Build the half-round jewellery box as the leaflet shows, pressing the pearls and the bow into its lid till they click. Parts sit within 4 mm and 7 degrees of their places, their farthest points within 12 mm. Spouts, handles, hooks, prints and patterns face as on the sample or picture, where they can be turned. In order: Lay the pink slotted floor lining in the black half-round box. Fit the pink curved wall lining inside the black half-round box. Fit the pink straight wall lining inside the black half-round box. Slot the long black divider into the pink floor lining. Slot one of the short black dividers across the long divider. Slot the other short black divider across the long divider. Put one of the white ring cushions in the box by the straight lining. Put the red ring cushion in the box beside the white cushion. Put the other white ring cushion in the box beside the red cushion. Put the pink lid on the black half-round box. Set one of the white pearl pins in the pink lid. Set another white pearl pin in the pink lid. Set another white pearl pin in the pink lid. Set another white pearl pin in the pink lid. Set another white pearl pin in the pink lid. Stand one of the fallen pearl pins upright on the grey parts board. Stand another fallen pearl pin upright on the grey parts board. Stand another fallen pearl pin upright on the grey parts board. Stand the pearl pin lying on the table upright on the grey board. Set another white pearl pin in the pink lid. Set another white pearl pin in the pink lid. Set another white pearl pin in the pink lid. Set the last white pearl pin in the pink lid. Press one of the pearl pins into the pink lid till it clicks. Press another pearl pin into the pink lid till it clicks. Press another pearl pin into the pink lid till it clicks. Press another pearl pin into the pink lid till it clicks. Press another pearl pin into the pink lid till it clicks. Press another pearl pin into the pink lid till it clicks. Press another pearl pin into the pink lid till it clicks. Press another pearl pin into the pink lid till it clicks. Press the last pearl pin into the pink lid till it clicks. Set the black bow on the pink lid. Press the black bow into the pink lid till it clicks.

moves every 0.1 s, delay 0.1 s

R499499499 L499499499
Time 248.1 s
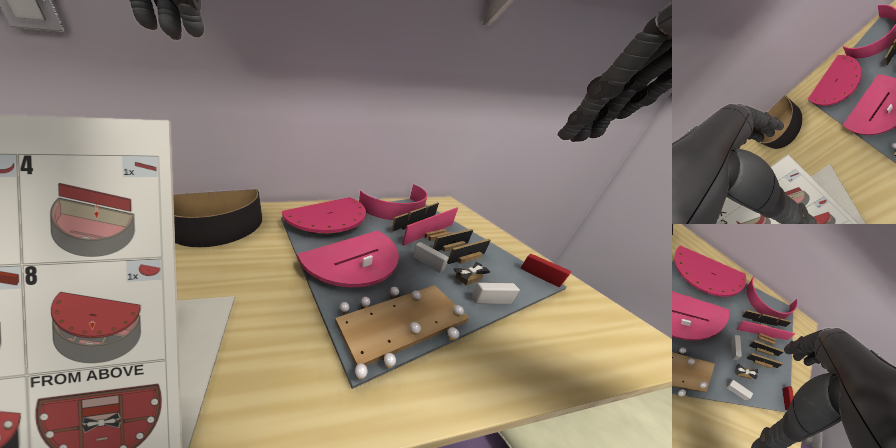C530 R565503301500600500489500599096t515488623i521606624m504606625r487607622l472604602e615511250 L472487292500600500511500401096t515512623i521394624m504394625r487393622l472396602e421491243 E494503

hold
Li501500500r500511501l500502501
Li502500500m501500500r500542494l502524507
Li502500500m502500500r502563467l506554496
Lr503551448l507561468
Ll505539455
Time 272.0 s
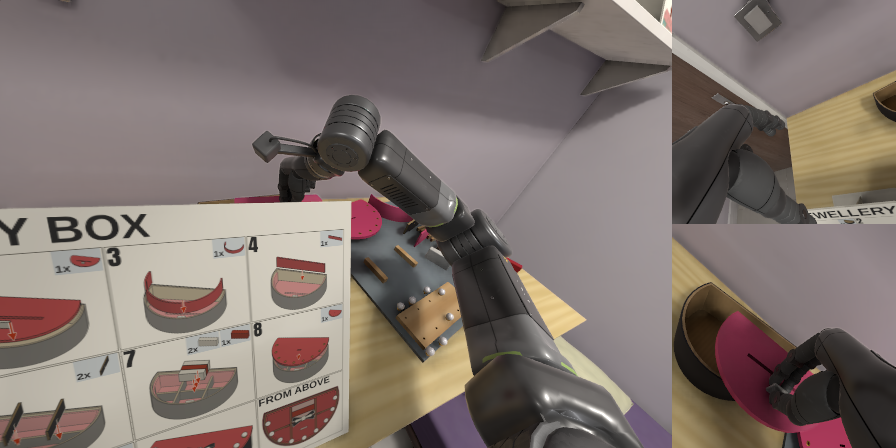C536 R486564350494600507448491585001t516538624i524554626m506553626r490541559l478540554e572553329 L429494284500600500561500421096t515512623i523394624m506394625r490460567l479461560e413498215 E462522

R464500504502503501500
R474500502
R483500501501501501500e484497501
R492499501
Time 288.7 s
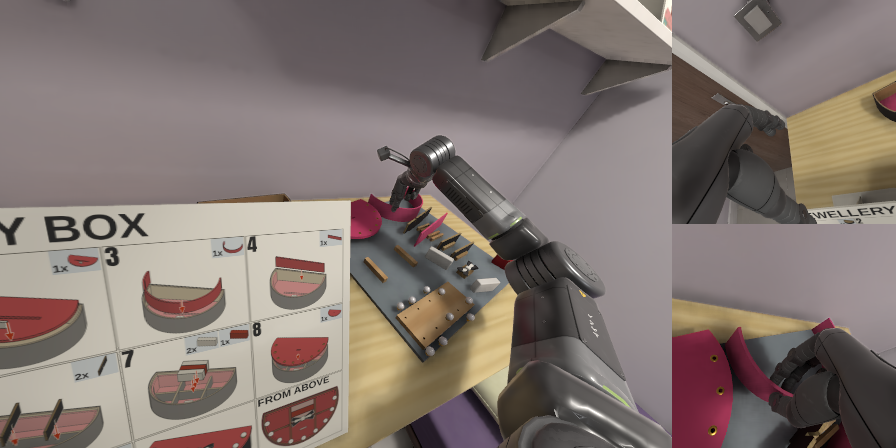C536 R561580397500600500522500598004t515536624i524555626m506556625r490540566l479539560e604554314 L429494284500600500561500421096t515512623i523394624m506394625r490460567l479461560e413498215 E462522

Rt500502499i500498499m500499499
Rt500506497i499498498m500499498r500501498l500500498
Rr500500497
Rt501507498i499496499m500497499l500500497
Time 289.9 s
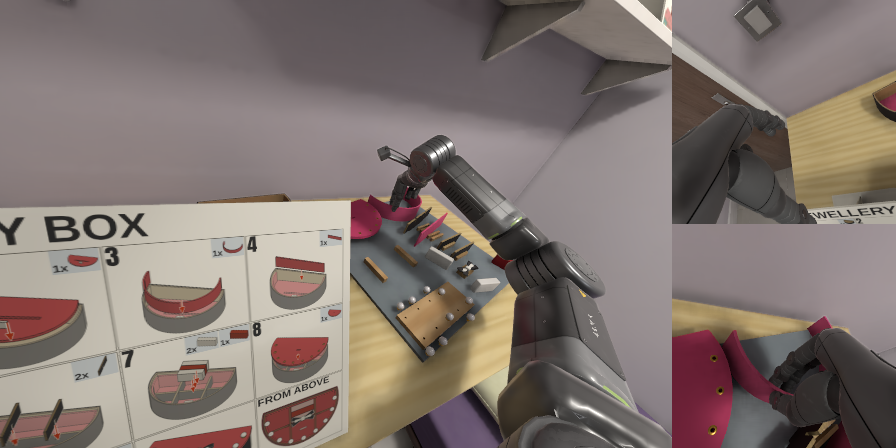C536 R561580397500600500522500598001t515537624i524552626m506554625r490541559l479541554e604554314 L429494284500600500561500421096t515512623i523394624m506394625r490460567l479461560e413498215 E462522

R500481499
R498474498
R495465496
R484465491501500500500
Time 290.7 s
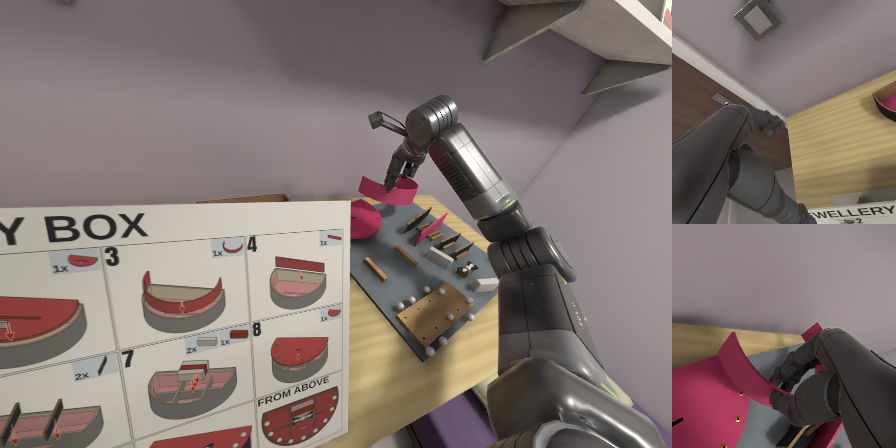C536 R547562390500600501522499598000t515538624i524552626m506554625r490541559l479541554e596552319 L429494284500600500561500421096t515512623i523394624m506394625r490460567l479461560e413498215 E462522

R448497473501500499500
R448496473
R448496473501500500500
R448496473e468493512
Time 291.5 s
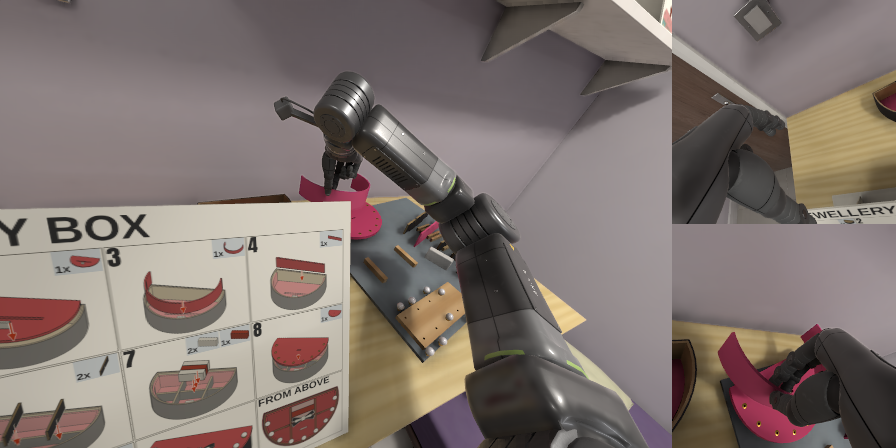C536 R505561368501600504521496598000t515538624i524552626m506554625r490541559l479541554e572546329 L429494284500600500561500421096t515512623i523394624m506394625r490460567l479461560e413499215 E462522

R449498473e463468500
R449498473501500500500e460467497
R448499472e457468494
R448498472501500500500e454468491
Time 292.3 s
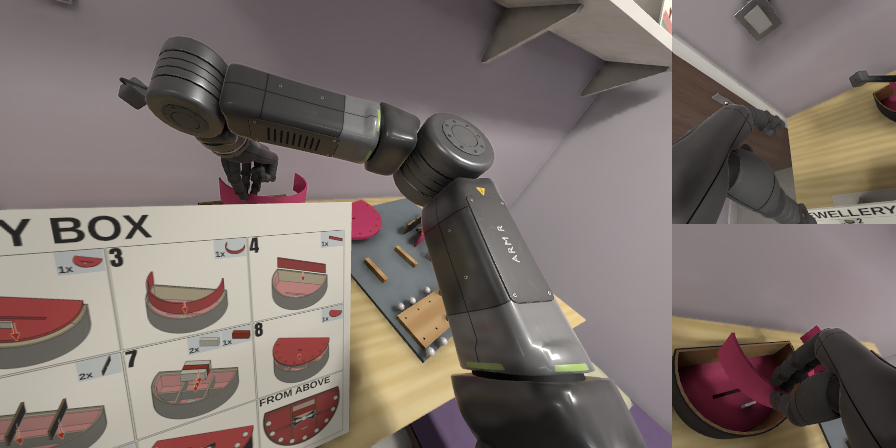C536 R465560347502600506522494597000t515538624i524552626m506554625r490541559l479541554e540519323 L429494284500600500561500421096t515512623i523394624m506394625r490460567l479461560e414498216 E462522

R480497489501499501500e481494492
R489499493
R496499496
hold
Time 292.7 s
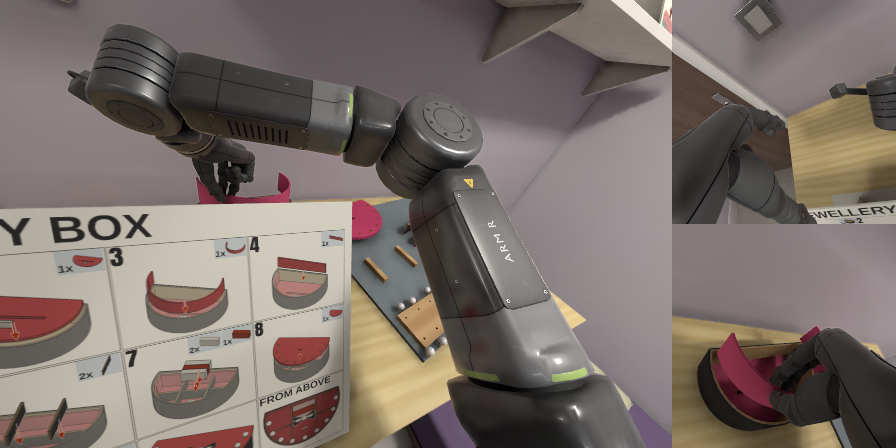C536 R457560344501600507521493597000t515538624i524552626m506554625r490541559l479541554e531516319 L430494284500600500561500421096t515512623i523394624m506394625r490460567l479461560e414498216 E462522

hold
hold
Rt502506499r500501500
hold
hold
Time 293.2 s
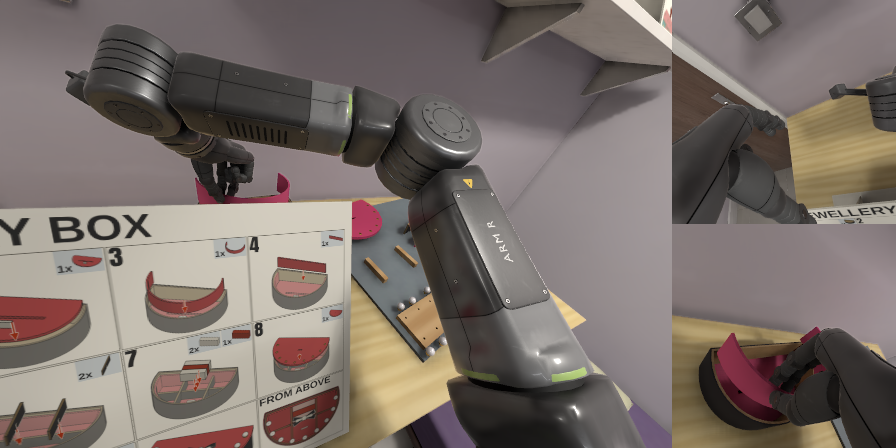C536 R457560344501600507521493598000t516538624i524552626m506554625r490541559l479541554e531516319 L429494284500600500561500421096t515512623i523394624m506394625r490460567l479461560e414498216 E462522

hold
hold
hold
R501499500
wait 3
R500500499500501500500
R500502499501503500500
R499504499502504499500
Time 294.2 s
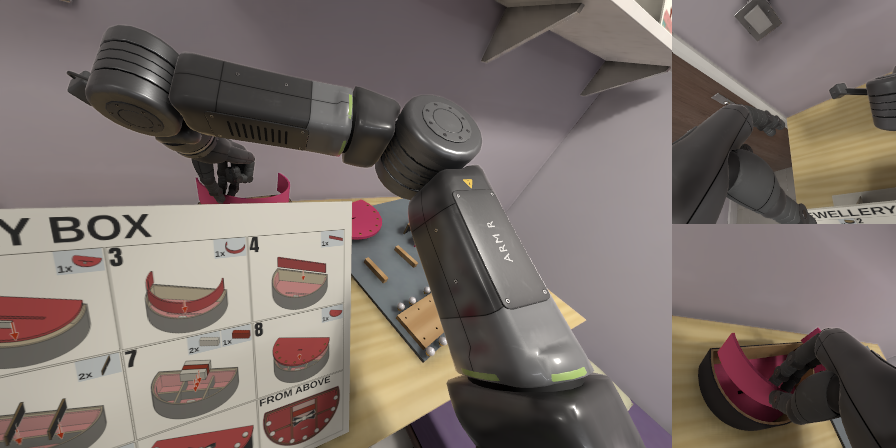C536 R457560344501600507521493597000t516538625i524553626m506554625r490542559l479541554e531516319 L429494284500600500561500421096t515512623i523394624m506394625r490460567l479461560e414498216 E462522

R499504499502505499500e491498496
R498504499502504499500e491495494
R499502499502503499500e493494494
R500501499
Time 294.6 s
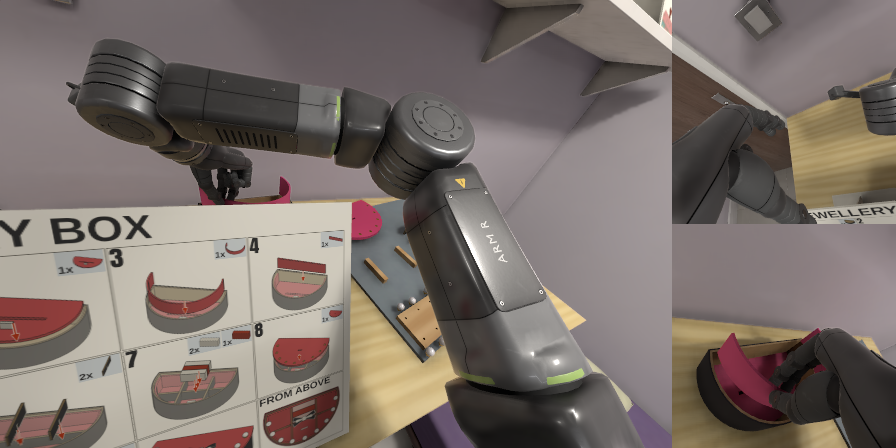C536 R457563344503600509527490596000t516538625i524553626m506554625r490542559l479541554e528515318 L429494284500600500561500421096t515512623i523394624m506394625r490460567l479461560e414498216 E462522

hold
hold
hold
hold
R501503499
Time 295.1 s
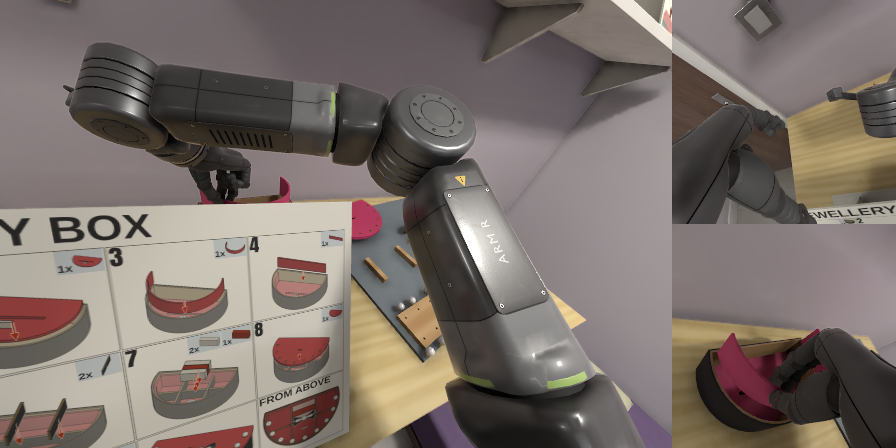C536 R456563344504599510528489595000t516538625i524553626m506554625r490542559l479541554e527514317 L429494284500600500561500421096t515512623i523394624m506394625r490460567l479461560e414498216 E462522

R501507499
R501512499
R500514500500500501500
R500515500
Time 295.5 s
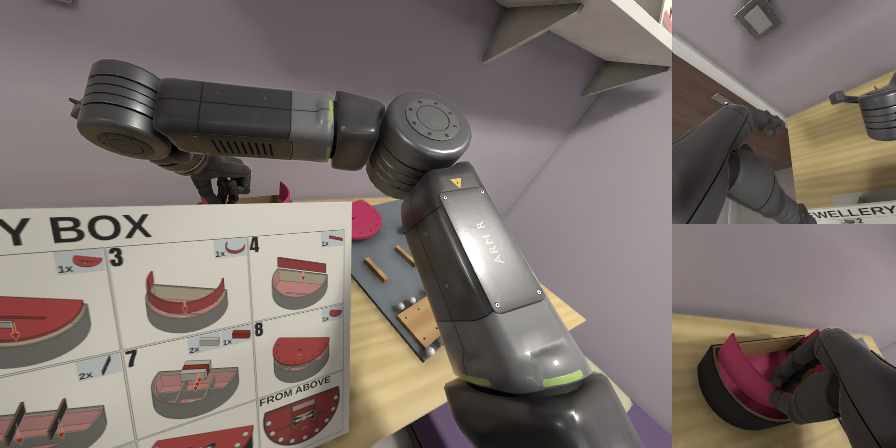C536 R457567344504599510528489595000t516538625i524553626m506554625r490542559l479541554e527516318 L429494284500600500561500421096t515512623i523394624m506394625r490460567l479461560e414498216 E462522

R501514499
R501512499
R501510499
hold
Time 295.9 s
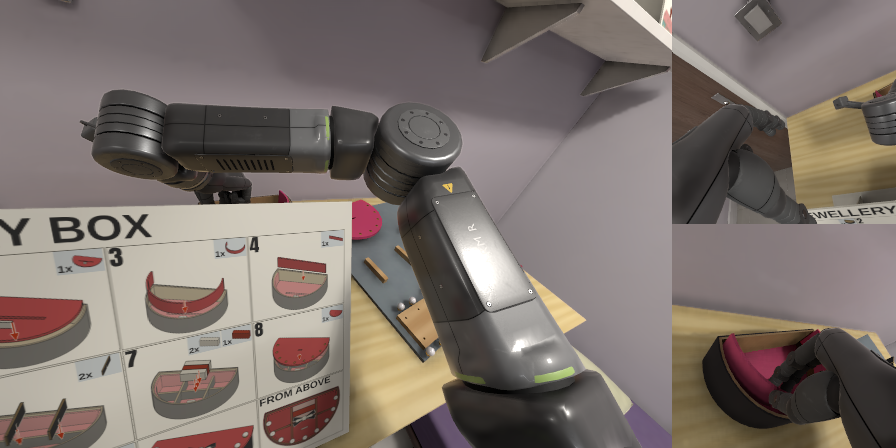C536 R456573344503599510528489595000t516538625i524553626m506554625r490542559l479541554e527519319 L429494284500600500561500421096t515512623i523394624m506394625r490460567l479461560e414498216 E462522

R501501499
hold
hold
R498499497500503500500
R496499495500506500500t501505499i500497499e487498494
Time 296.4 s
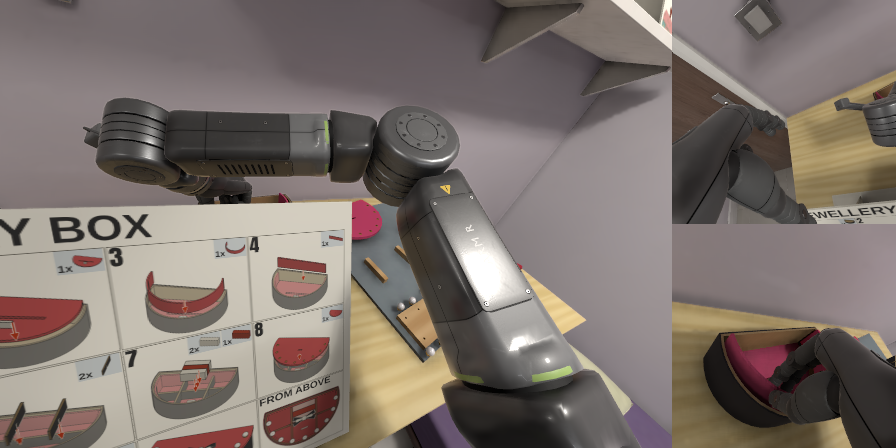C536 R457574344503599510528489595000t516538625i524553626m506554625r490542559l479541554e527520320 L429494284500600500561500421096t515512623i523394624m506394625r490460567l479461560e414498216 E462522

R494499494500507500500t501504499r499500501l500500501e483497492
R495498495500507500500l500499501e486496492
R497498496m500498499
Rr500500501l501499501
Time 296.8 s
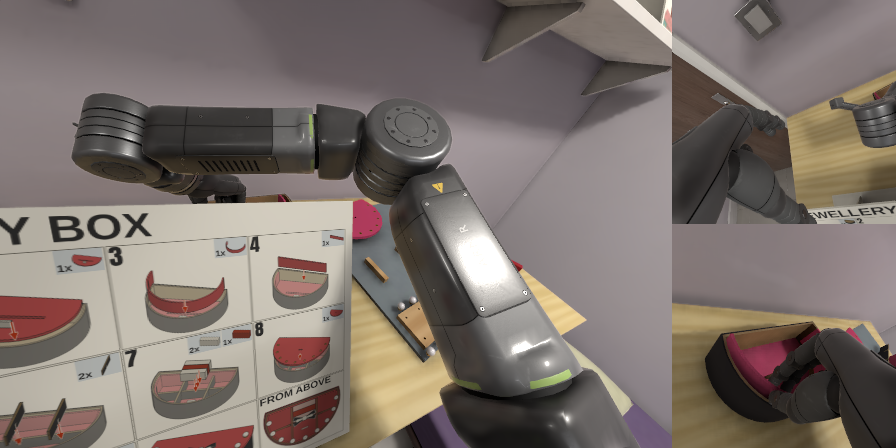C536 R454574342504599510537489592000t516538625i525552626m506554625r490541560l478540555e522518317 L430494284500600500561500421096t515512623i523394624m506394625r490460567l479461560e414498215 E462522

Rt501504499i499498499
Rr500500501
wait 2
Rt500502500i500499500m500499500
Rt500499500i500499500m500499500
Ri500501500m500501500
Rt500498500i500502500m500502500
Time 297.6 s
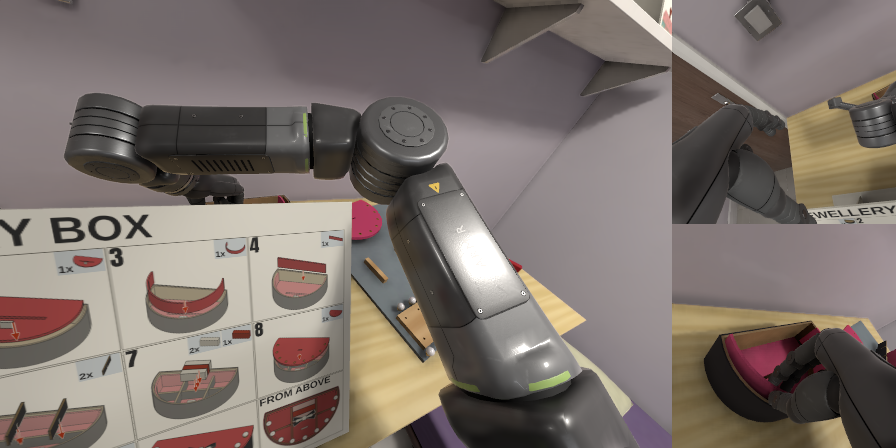C536 R454574342504599510538490592002t516537625i525553626m507554626r490541561l479540556e521518317 L429494284500600500561500421096t515512623i523394624m506394625r490460567l479461560e414498216 E462522

Rt500498500i500503500m500503500
Rt500497500i500503500m500503500
Rt500491500i500510500m500508500r500500502l500500501
Rt500488499i499510499m500508499r500499503l500500502
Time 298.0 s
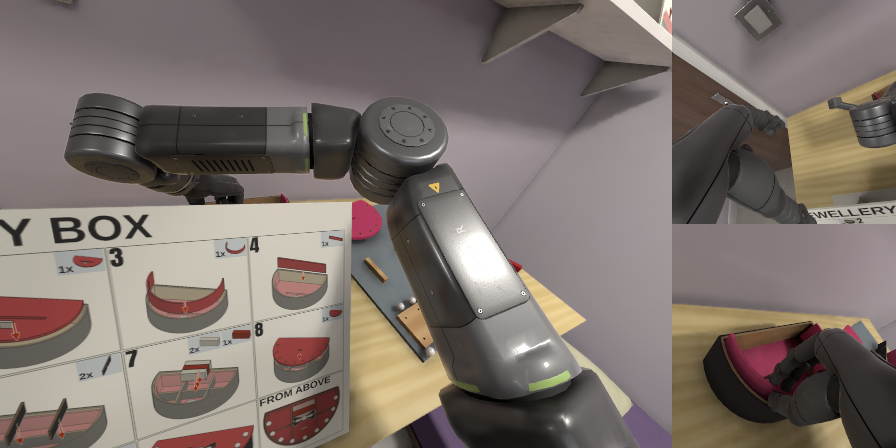C536 R454574342504599510538490592007t516535625i524556626m507558626r490541561l479540556e521518317 L429494284500600500561500421096t515512623i523394624m506394625r490460567l479461560e414498216 E462522

Rt499488499r500499503l500499502
Rt499491499r500500502l500500502
Rr500500502l500500502
hold
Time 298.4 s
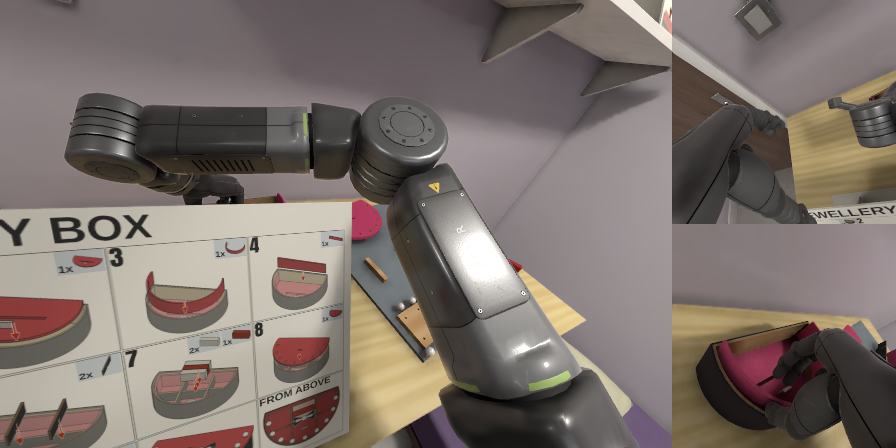C536 R454574342504599510538490592027t515524623i523565625m507565625r490541565l478539558e521518317 L429494284500600500561500421096t515512623i523394624m506394625r490460567l479461560e414498216 E462522

Rt500499500
Rt500500501
Rt500501501
Rt500502501
Rt500503501
hold
Rt500503500
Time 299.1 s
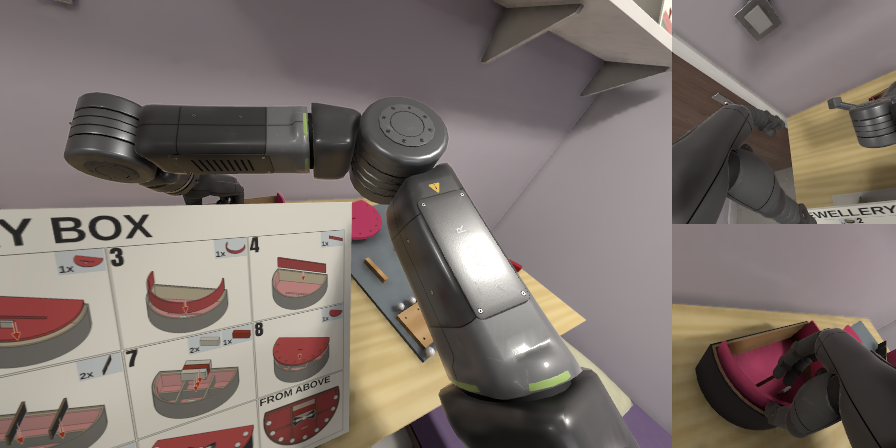C536 R454574342504599510538490592026t515525625i523566625m507565625r490540566l478539559e521518317 L429494284500600500561500421096t515512623i523394624m506394625r490460567l479461560e414498216 E462522

Rt500503500
Rt500503500
Rt500503500
R501499500
Rt500503499
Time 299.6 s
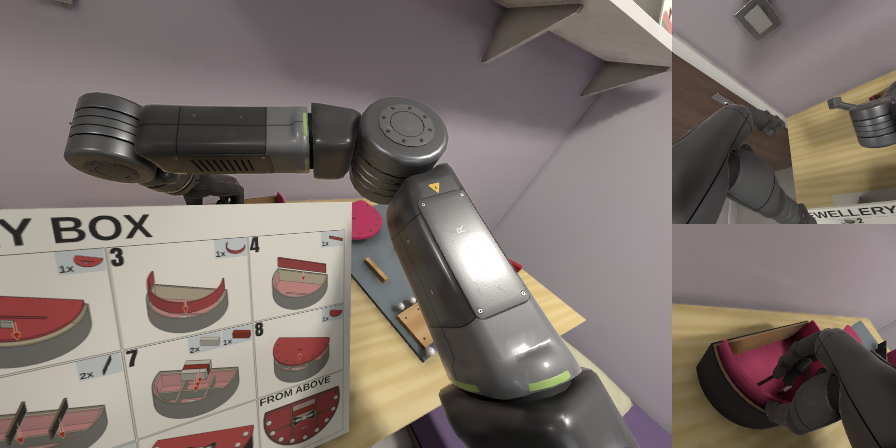C536 R454574342504599510538490592024t515526625i523566625m507565625r490540566l478539559e521518317 L429494284500600500561500421096t515512623i523394624m506394625r490460567l479461560e414499216 E462522

R501497500
R501495499
R501492499t499500500
R501491499
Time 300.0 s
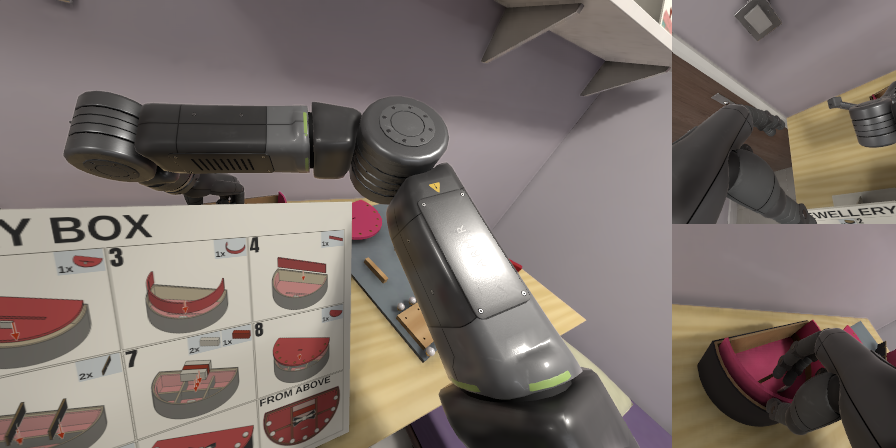C536 R454573342504599510538490592022t515529624i523566625m507565625r490540566l478539559e522518317 L429494284500600500561500421096t515512623i523394624m506394625r490460567l479461560e414498216 E462522

R500491499t500499500
R500492499
R500494499
hold
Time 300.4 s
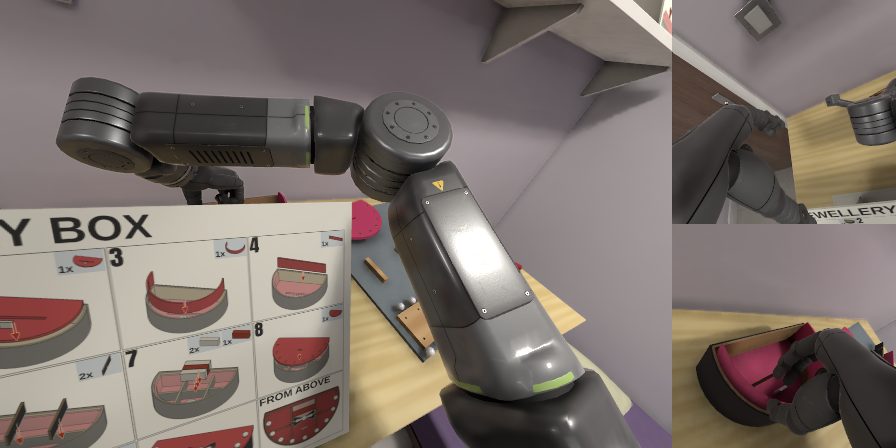C536 R454570342504599510538490592022t515528624i523566625m507565625r490540566l478539559e522517316 L429494284500600500561500421096t515512623i523394624m506394625r490460567l479461560e414498216 E462522

hold
hold
hold
hold
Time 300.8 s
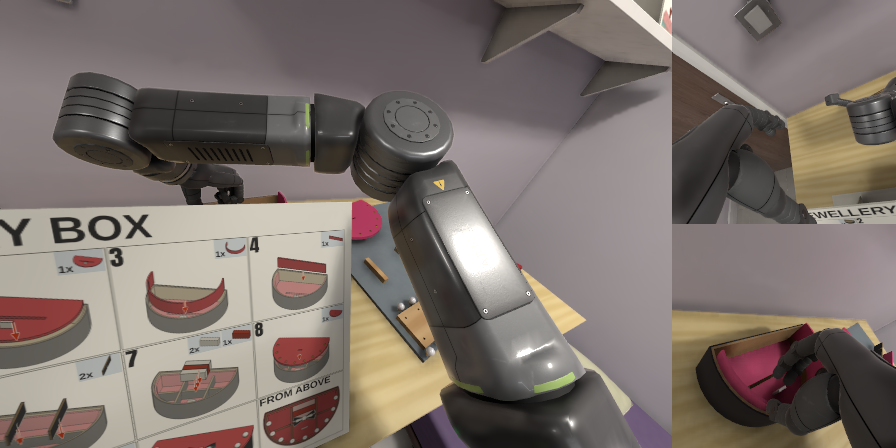C536 R454570342504599510538490592022t515528624i523566625m507565625r490540566l478539559e522517316 L429494284500600500561500421096t515512623i523394624m506394625r490460567l479461560e414498216 E462522

hold
hold
R504499498500496500500
R507498496499492500500
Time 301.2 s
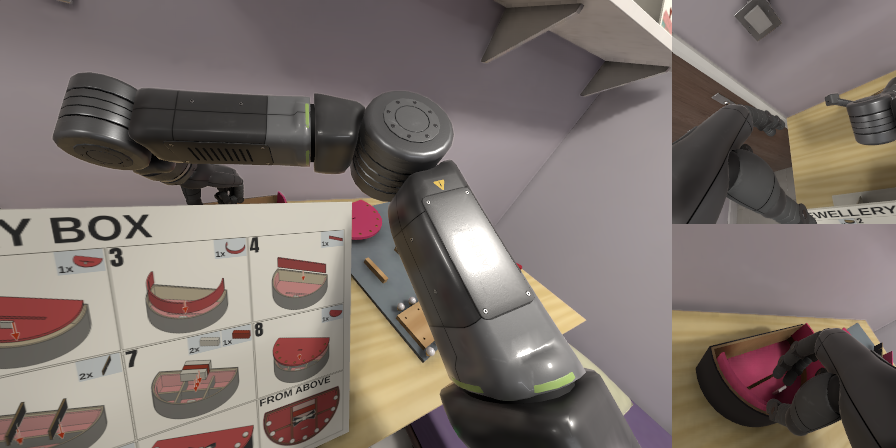C536 R454570342504599510538490592022t515528624i523566625m507565625r490540566l478539559e522517316 L429494284500600500561500421096t515512623i523394624m506394625r490460567l479461560e414498216 E462522

R511498493498487501500
R513498491497483501500
R514498490497480501500e533496508
R514497491496480501500
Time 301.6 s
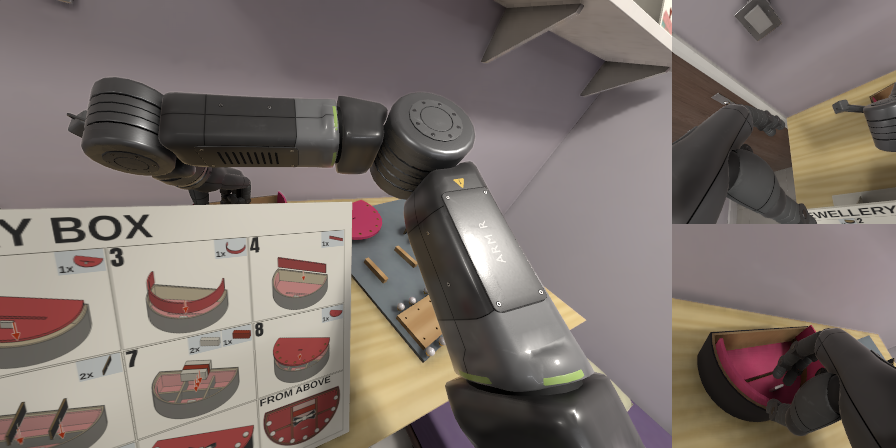C536 R458570339502600508521492597022t515528624i523566625m507565625r490540566l478539559e530516319 L429494284500600500561500421096t515512623i523394624m506394625r490460567l479461560e414498216 E462522

R514498490496480500500
R513498491496480500500
R512501491497482500500
R510503492497485500500
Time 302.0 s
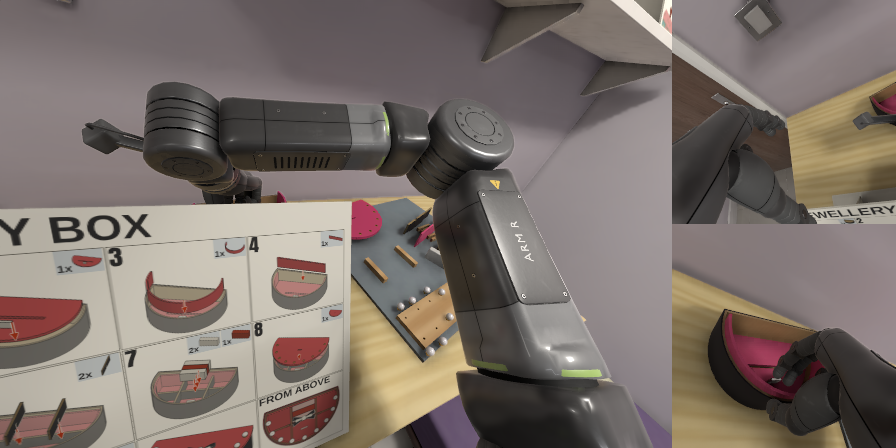C536 R463569335500600502490498599022t515528624i523566625m507565625r490540566l478539559e546516323 L429494284500600500561500421096t515512623i523394624m506394625r490460567l479461560e413498216 E462522

R506505495498491500500
R503506498499496500500
R500506499
R499506499
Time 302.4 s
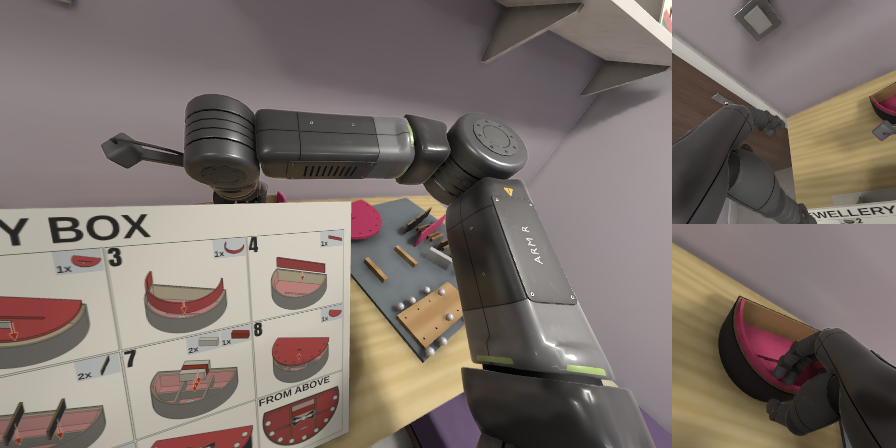C536 R465572334500600500478500598022t515528624i523566625m507565625r490540566l478539559e549518324 L429494284500600500561500421096t515512623i523394624m506394625r490460567l479461560e413498216 E462522

R498506499m499501501
R497506499
R496506500
R496505501
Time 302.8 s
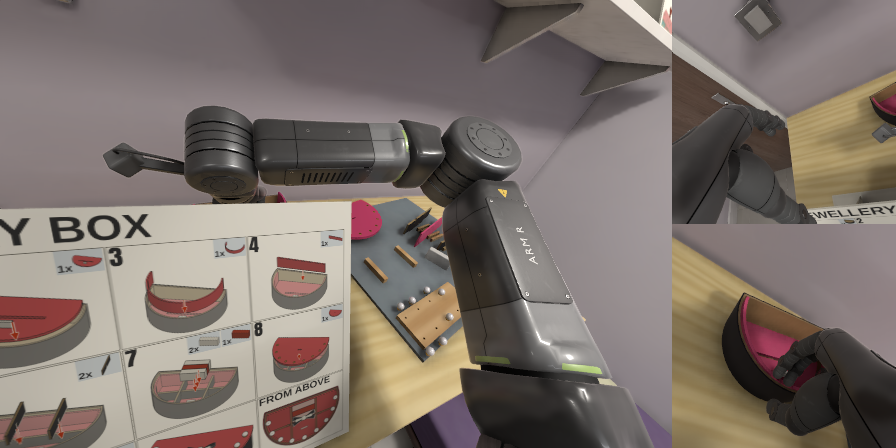C536 R464574334500600500478500598022t515528624i523566625m506564625r490540566l478539559e548520324 L429494284500600500561500421096t515512623i523394624m506394625r490460567l479461560e413499216 E462522

R497505500m500502501
R497505499e494499499
Rm501504502e495499499
Rm501505502
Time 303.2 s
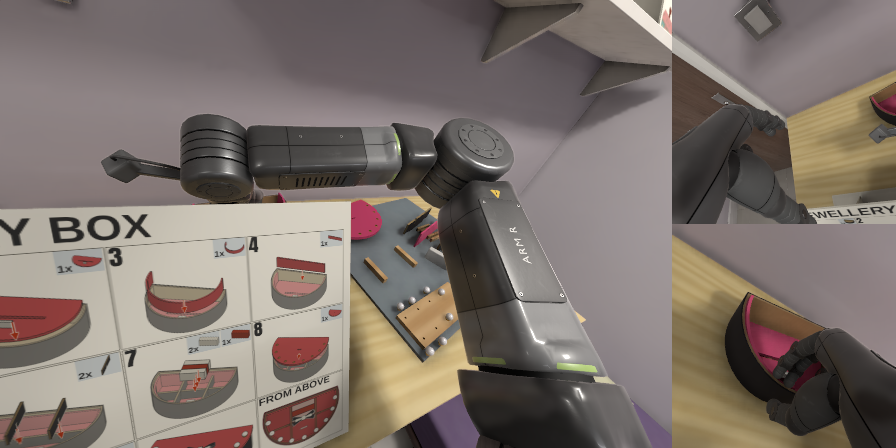C536 R463576334500600500479500598021t515528624i523566625m506563624r490540566l478539559e546520324 L429494285500600500561500421096t515512623i523394624m506394625r490460567l479461560e413499216 E462522

R500501499m501505502
Rm500501500
Rm500498499
R501497500i500499501
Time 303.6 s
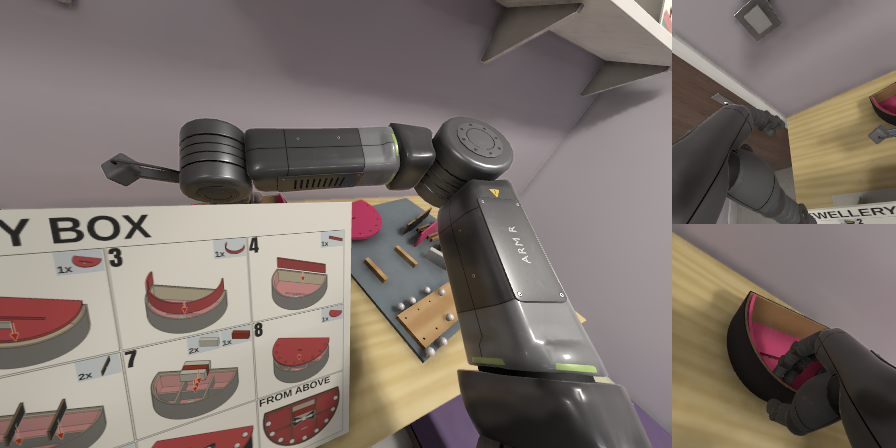C536 R463577334500600500479500598024t515528624i523566625m507568626r490540566l478539559e546520324 L429494284500600500561500421096t515512623i523394624m506394625r490460567l479461560e413499216 E462522

R502496503
R504497506
R506502508
R506508507
